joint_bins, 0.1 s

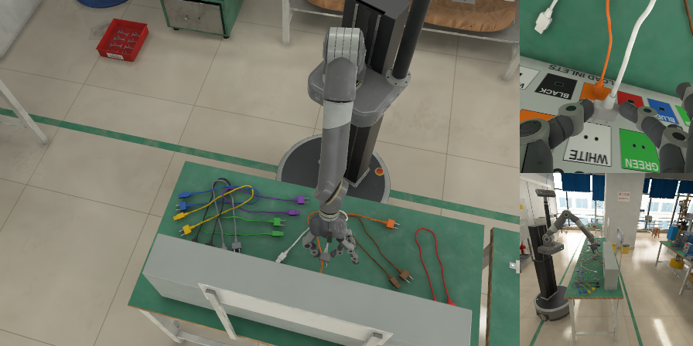R joints -25 34 6 107 -8 23 -103, 591 320 984, 27 20 -94, -63 78 -1, 30, tips 0 -27 175, 30 94 177, 0 26 178, -30 94 177. Torso joints 842. Base. Camera 1091 554 2471, -35 -35 -87, -64 77 -5

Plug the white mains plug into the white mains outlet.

133 133 132 120 128 132 124 25 128 128 128 128 128 128 128 128 128 128 128 128 128 128 128 128
